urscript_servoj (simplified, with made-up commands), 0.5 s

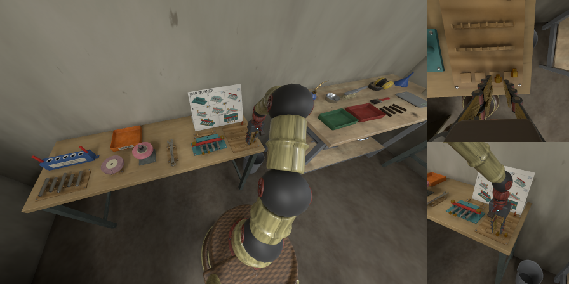R joints 32 20 32 83 1 44 -28, 548 -319 58, 2 0 -100, -8 -100 0, 27. Torso joints 213. Camera 48 160 841, 58 -23 -78, -36 -93 0
servoj([0.5560, 0.3514, 0.5524, 1.4550, 0.0096, 0.7635, -0.4851])
rq_move(203)
set_torso([0.213])

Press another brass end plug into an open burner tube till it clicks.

servoj([0.5568, 0.3850, 0.5706, 1.4455, 0.0102, 0.7215, -0.4865])
